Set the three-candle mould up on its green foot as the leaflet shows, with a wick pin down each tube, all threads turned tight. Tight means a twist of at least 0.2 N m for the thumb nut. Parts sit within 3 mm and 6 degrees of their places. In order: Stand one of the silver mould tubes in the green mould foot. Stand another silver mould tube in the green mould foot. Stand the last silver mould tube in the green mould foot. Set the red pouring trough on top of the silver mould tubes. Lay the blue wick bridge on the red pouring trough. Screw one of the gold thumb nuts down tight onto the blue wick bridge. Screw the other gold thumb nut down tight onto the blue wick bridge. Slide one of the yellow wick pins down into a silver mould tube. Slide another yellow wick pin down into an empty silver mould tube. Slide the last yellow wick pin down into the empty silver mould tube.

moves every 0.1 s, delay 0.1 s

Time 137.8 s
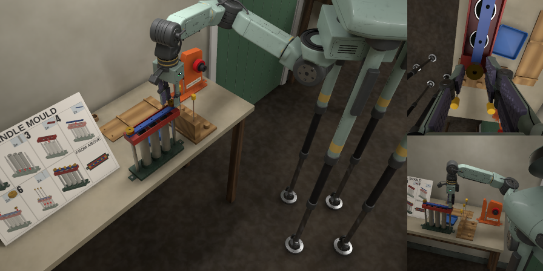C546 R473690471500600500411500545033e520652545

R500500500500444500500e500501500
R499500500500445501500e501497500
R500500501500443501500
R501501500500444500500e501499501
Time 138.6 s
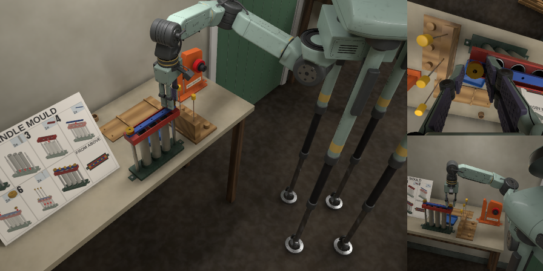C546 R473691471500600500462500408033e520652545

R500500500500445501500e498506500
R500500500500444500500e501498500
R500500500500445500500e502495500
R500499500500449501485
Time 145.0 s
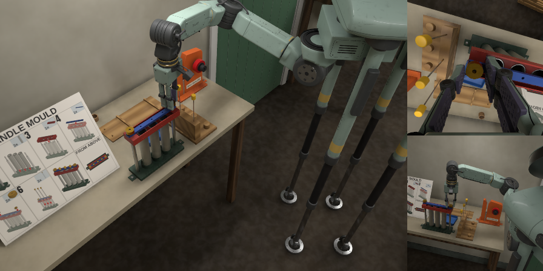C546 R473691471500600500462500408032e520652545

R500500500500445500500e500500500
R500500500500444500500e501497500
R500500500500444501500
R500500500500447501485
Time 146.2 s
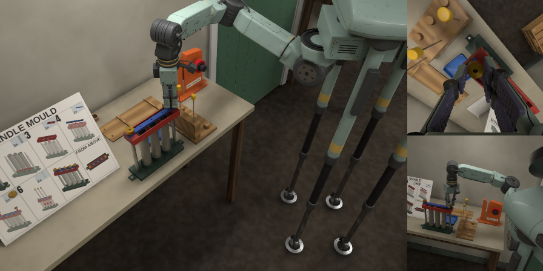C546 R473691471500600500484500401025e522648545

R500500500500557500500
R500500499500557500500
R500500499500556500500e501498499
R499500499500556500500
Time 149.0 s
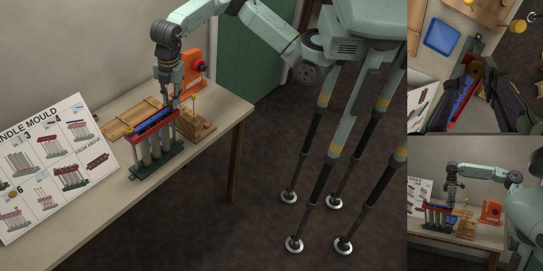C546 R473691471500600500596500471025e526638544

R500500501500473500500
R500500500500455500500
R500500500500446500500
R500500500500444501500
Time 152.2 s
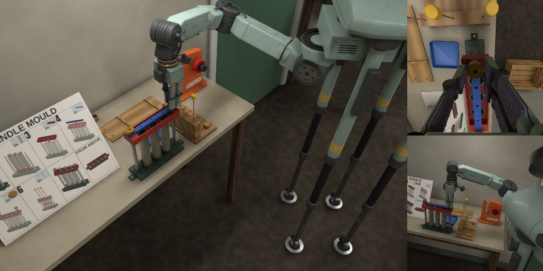C546 R473691471500600500559500419025e519655545

R499500500500554500500
R499500500500557500500
R499500500500557501500
R499500500500557501500
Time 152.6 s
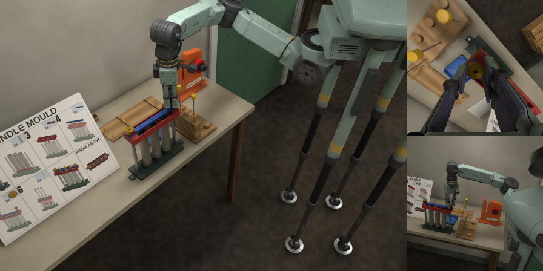C546 R473691471500600500493500400025e520651545

R499500500500557500500
R498500500500557500500
R498500500500556500500
R498500500500556501500e503492499
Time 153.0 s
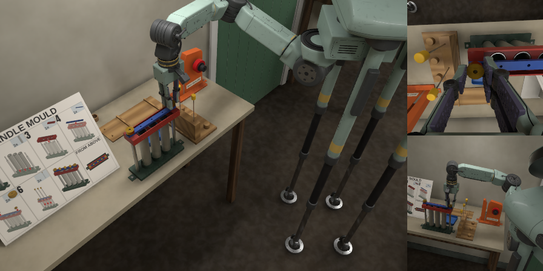C546 R473691471500600500422500438025e523645545

R498500500500557501500
R498500500500557500500e500499500
R498500500500558500500e499502500
R498500500500557500500e500499499
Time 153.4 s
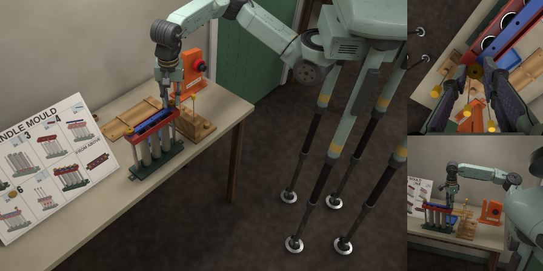C546 R473691471500600500401500515025e524642545

R499500501500557500500e500501500
R499500501500558500500
R499500501500556500500e499501500
R499500501501557500500e500500500
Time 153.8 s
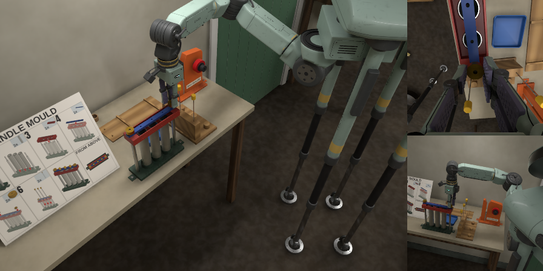C546 R473691471500600499444501583025e524642545

R499500500501557500500e499501500
R499500500500556500500e500500500
R500500500500556500500e499503501
R500500500500557500500e500502501
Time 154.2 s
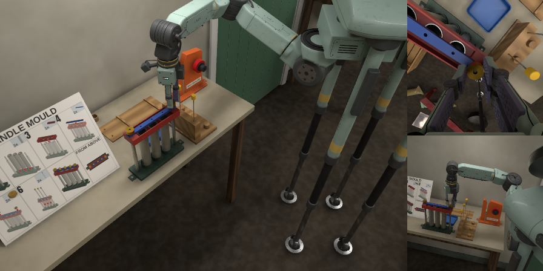C546 R473691471500600500524500597025e524643545

R500500500500556500500e501498500
R500500500500556500500e499502500
R499500500500557500500
R499500499500555500500
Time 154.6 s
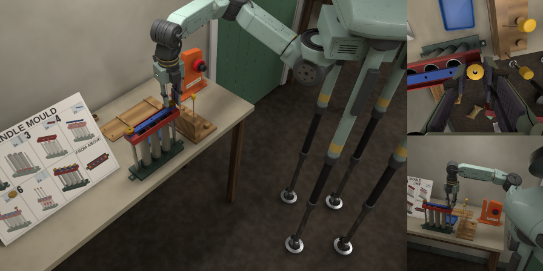C546 R473691471500600500588500548025e524643545

R499500499500556500500e501497499
R499500499500553500500
R499500499499534500500
R499500499499513500500
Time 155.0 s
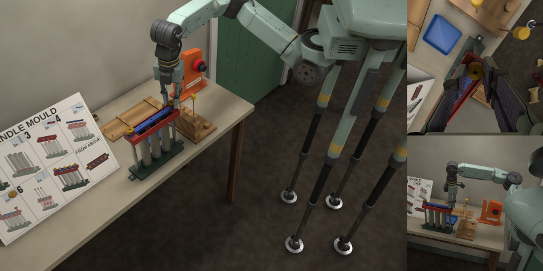C546 R473691471500600500596500474025e525641544

hold
hold
R500500500500500500500
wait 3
R499500499500497500510
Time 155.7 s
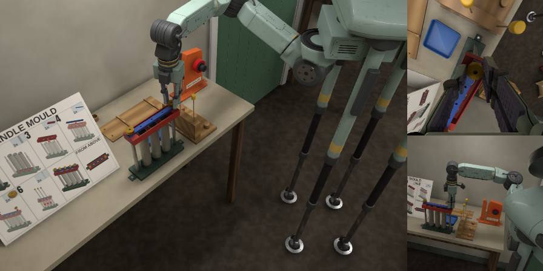C546 R473691471500600500595500469025e525640544

R499500499500491500508
R499500499500474500500
R499500500500457500500
R500500500500449501500
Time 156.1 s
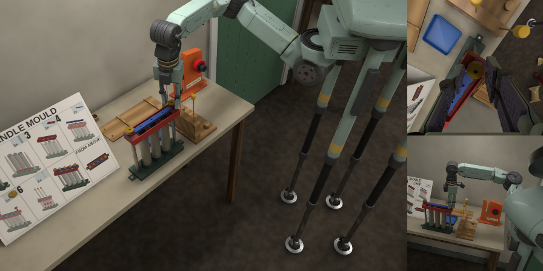C546 R473691471500600500599500487033e524641544

R500500500500448500500
R500501500500447500500e493518501
R500501500500447500500
R500500500500448500500
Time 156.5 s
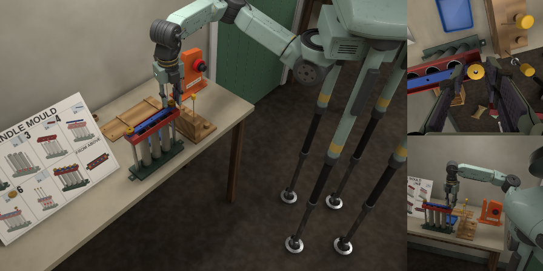C546 R473691471500600500580500559033e522648545

R500500500500447500500
R500500500500448500500e500501501
R500501500500447500500
R500499500500447501500
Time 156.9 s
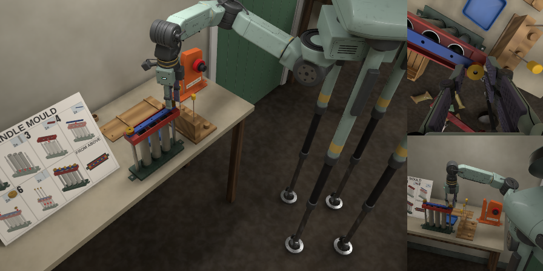C546 R473691471500600500516500599033e520652545

R500500500500447500500e501497500
R500500500500448500500
R500500500500448501500
R500501500500448500500e500500500
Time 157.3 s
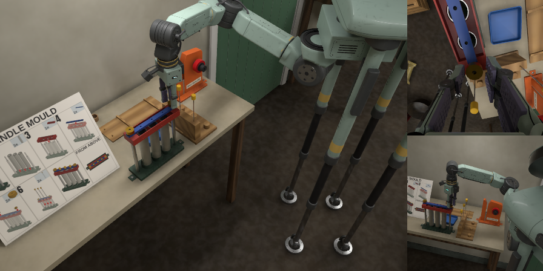C546 R473691471500600500435500576033e520653545

R500500500500447500500e502494500
R500499500500447500500
R500500500500448500500e500500500
R500501500500447500500e502496500
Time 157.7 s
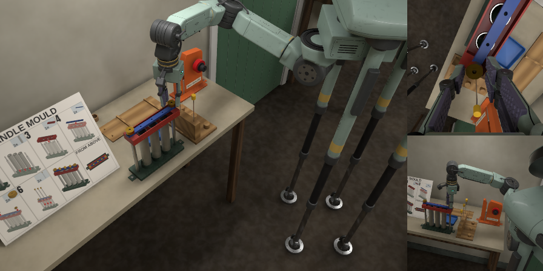C546 R473691471500600500402500517033e520652545

R500499500500448501500
R500499500500448501500e500500500
R500500500500446500500e501498501
R500500500500446500500
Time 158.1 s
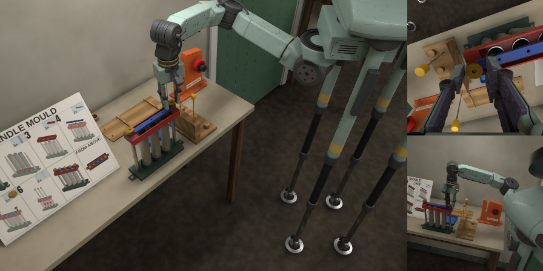C546 R473691471500600500417499444033e520652545

R500501500500448500500e500500500
R500501500500446500500e502495500
R500499500501446501500
R500500500500446500500
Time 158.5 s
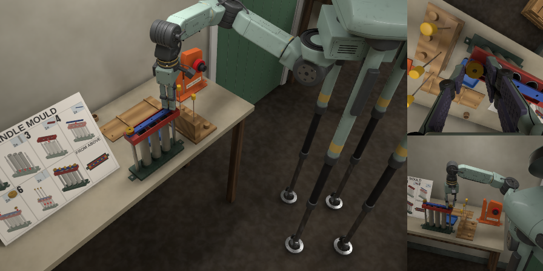C546 R473691471500600500481500402033e521651545

R500501500500451500479e501497500
R500500500500471500500
R500499500500497500500
R500500500500525500500
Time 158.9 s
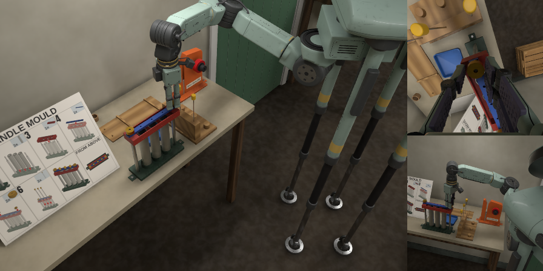C546 R473691471500600500544500410027e521651545

R500500500500545500500
R500500500500553500500
R500500500500554500500
R500500500500554500500
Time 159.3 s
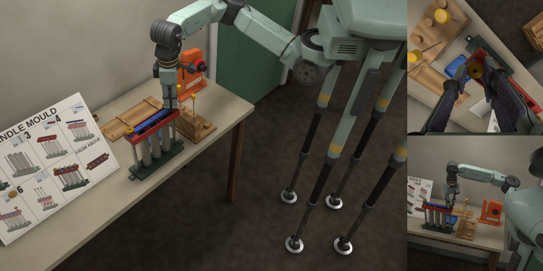C546 R473691471500600500491500400025e522647545

R500500500500556500500e504490499
R500500500500556500500e501496499
R500500499500554500500e501497499
R499500499500554500500e499502500
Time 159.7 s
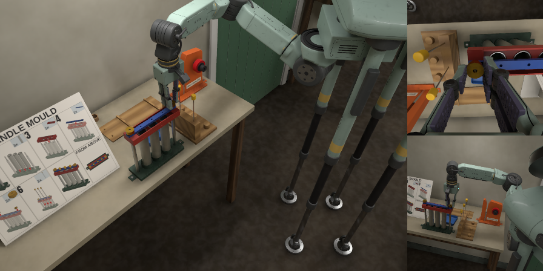C546 R473691471500600500422500438025e524643545

R499500499500556500500
R499500499499556500500e499502500
R499500499499552500500
R499500499500541500500e501498499
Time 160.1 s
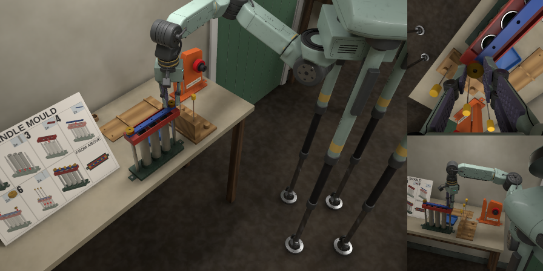C546 R473691471500600500401500514025e524643545

R498500499500528500500
R498500499500521500500e497507501
R498500499500520501500e496509502
R498500499499520501500
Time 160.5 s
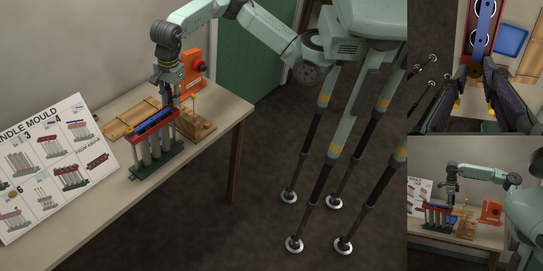C546 R474691471501600500419500558024e524643545

R498500499499520501500
R498500499500515501500
R498500500500510500500
R498500500500508500500
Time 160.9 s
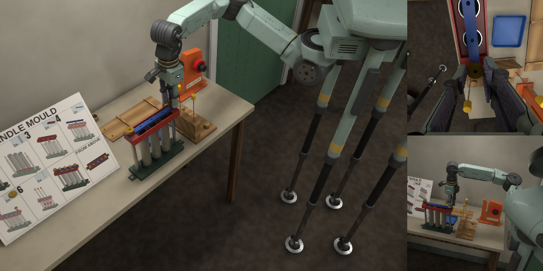C546 R474691471500600500438500578025e524643545

R498500500500507501500
R498500500500507501500
R498500500500507501500
R498500500500507500500
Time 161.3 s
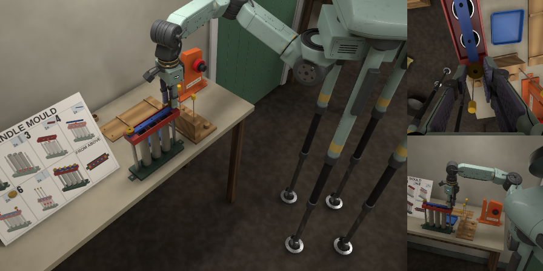C546 R474691471500600500446500584025e524642545

R498500500500507500500
R498500501500507501500e500502501
R498500501500507501500e498507502
R498500501500507501500
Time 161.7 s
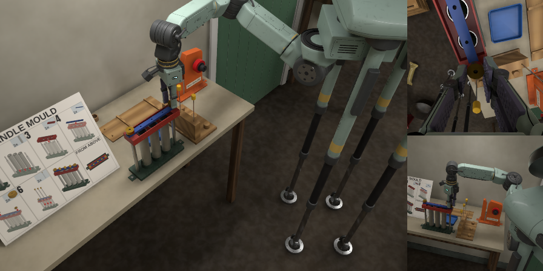C546 R474691471500600500453500589025e524642544

R498500501500508500500e497506500
R498500501500513500500
R498500501500518500500
R499500501500520501500
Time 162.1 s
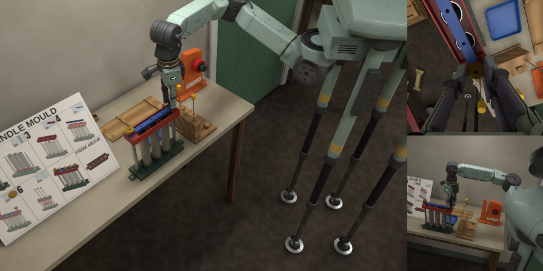C546 R473691471501600500469500595025e524643545

R499500501500520501500
R499500501500521500500
R500500501500520500500e498503500
R500500500501521500500e495510500
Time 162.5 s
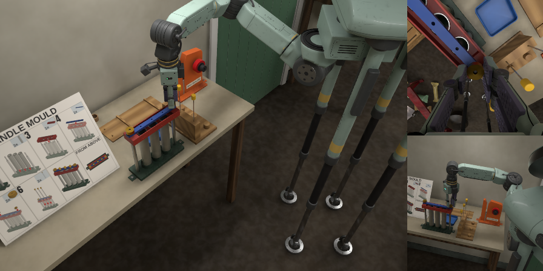C546 R473691471500600499494501600025e525641545

R500500500500521500500
R500500500500521500500
R500500500500497500500
hold
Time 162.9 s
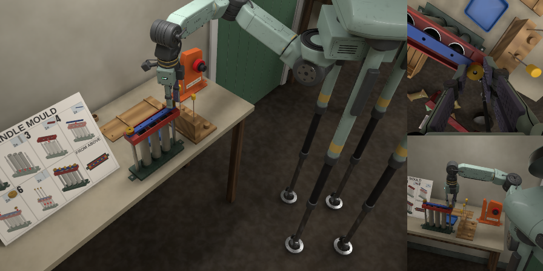C546 R473691471500600500524500597025e524643545

hold
hold
hold
R500500500500507500500
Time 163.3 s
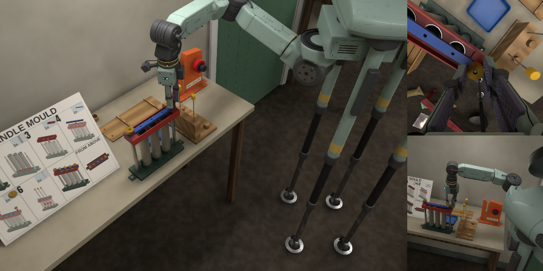C546 R473691471500600500514500599024e524644545

R500500500500516500500
R500500500500520500500
R500500500500520500500
R500500500500513500500
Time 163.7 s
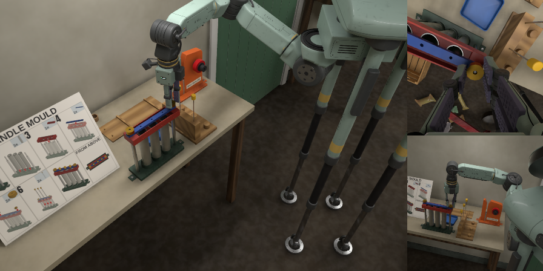C546 R473691471500600500534500594026e524642545

R500500499500506500500
R500500500
hold
R499500500500500500513
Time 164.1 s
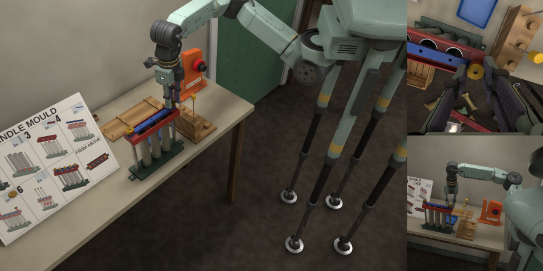C546 R473691471500600500543500590025e525641544

hold
hold
R500500500
hold
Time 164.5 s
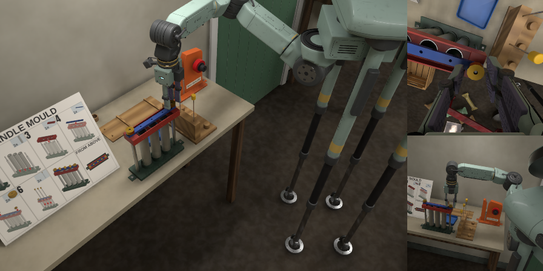C546 R473691471500600500543500590038e525641544

hold
R500500500500497500500
R500500500500483500500
R500500500500468500500
R500500500500462500500
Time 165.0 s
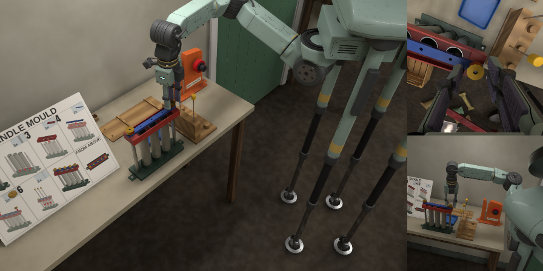C546 R473691471500600500533500594038e524642545

R500500500500460500500
R500500500500459500500
R500500500500463500500
R500500500500476500500
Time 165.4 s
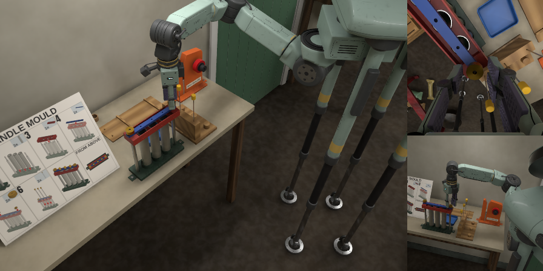C546 R473691471500600500469500595038e522647545

hold
hold
hold
R500492500500500500496
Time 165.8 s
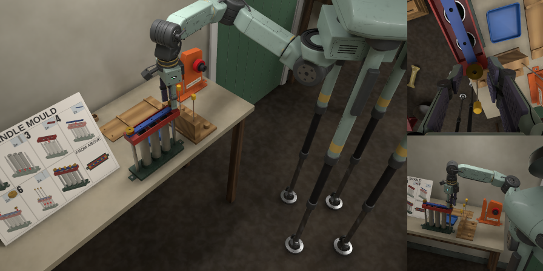C546 R473691471500600500456500590038e522648545

R501482500500499501500
R506472499498498504500
R512468500495496506500
R517471501492493508500
